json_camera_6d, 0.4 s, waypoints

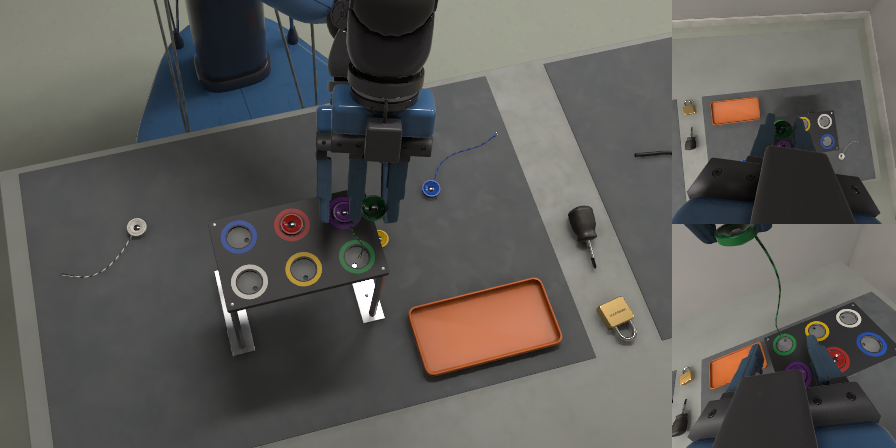R 24 -15 984, -1 98 18, -100 -1 -4, 64. L 39 -20 850, -5 81 59, -100 -5 -2, 27. Camera 1128, 3 -40 -91
{"right": {"position": [0.024, -0.015, 0.984], "rotation": [0.034, 0.178, -0.983, -0.999, -0.006, -0.036], "gripper": 0.064}, "left": {"position": [0.039, -0.020, 0.850], "rotation": [-0.013, 0.588, -0.809, -0.999, -0.046, -0.017], "gripper": 0.027}}

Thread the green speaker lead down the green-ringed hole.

{"right": {"position": [0.024, -0.009, 0.983], "rotation": [0.034, 0.155, -0.987, -0.999, -0.005, -0.035], "gripper": 0.044}, "left": {"position": [0.037, -0.018, 0.853], "rotation": [-0.013, 0.587, -0.809, -0.999, -0.046, -0.017], "gripper": 0.000}}
